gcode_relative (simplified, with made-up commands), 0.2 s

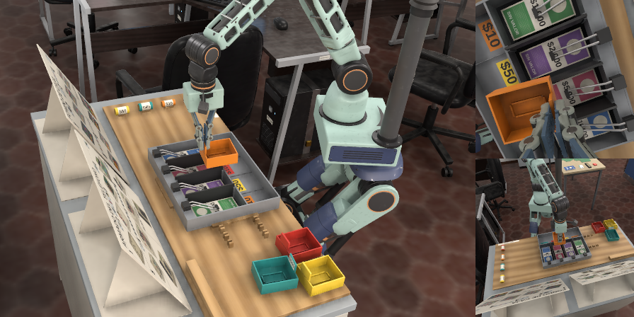R 459 229 144, -4 -2 -100, 95 30 -5, 4. Base. Camera 454 1570 1103, -6 -80 -60, -100 2 7

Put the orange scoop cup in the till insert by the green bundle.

G91 G1 X-34.5 Y33.5 Z0.0 A0.0 B0.5 C1.7 S0.0
